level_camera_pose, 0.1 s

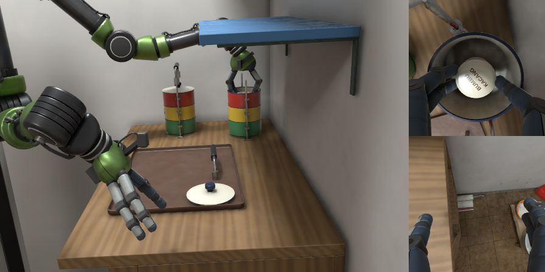R -111 348 631, 57 79 -20, -6 -21 -98, 126, tips 0 -75 146, 12 74 147, -12 74 147. L 129 310 1419, 4 99 13, 92 2 -40, 50, tips 0 33 145, 12 -34 147, -12 -33 147. Base. Camera 467, -2 31 95, 100 5 0
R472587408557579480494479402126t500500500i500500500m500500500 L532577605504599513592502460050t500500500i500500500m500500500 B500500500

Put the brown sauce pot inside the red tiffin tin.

L532578605504599513592501460035t500488498i500511498m500511498
